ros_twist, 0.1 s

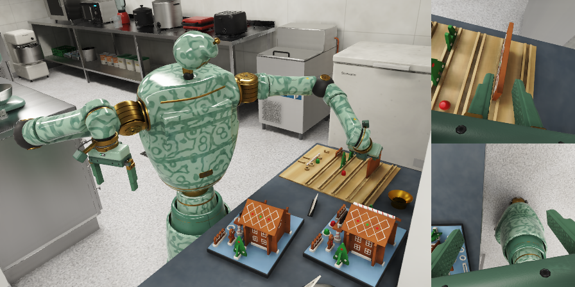R 360 -361 322, 0 0 -100, -76 -65 0, 110. L 425 601 114, -25 67 -70, 94 35 0, 26. Base. Camera 1267 -449 871, -81 37 -47, 45 89 -9

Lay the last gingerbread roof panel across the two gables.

right_twist: {linear: {x: 0.000, y: 0.000, z: 0.000}, angular: {x: 0.00, y: 0.00, z: 0.00}}
right_gripper: {position: 0.110}
left_twist: {linear: {x: -0.008, y: 0.000, z: -0.101}, angular: {x: 0.00, y: 0.00, z: 0.00}}
left_gripper: {position: 0.026}
cmd_vel: {linear: {x: 0.000, y: 0.000}, angular: {z: 0.00}}
